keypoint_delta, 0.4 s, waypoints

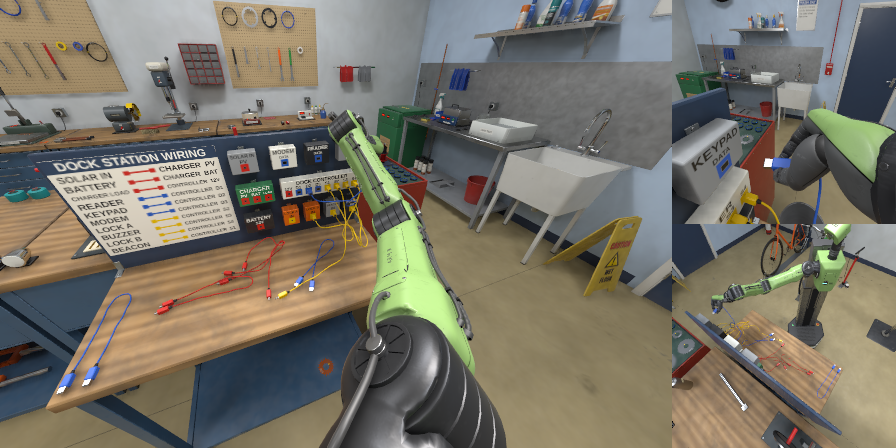R 100 272 768, -7 83 56, 92 -16 35, 3, tips 14 34 124, 15 59 126, 7 45 62, -10 43 55. Base. Head -60 36. Camera 607, 0 58 81, 100 0 0

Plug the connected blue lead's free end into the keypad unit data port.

R506495498516506491507506488t503518494i504479491m500500500r500500500 B500500500
